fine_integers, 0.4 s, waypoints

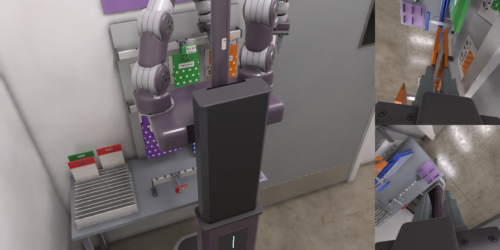R 244 -376 622, 0 -1 -100, -50 -87 0, 26. L 380 -158 634, 1 -24 -97, 100 1 1, 17. Base. Camera -819 320 1184, 76 -21 -61, -31 -95 -6
24390,-37592,62171,30299,-8090,69,2554,37988,-15811,63436,20837,20959,-2464,1711,0,0,0

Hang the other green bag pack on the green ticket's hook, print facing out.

24462,-37601,62158,30298,-8090,68,2554,38235,-15853,63439,20907,20907,-2488,3729,1,-4,0
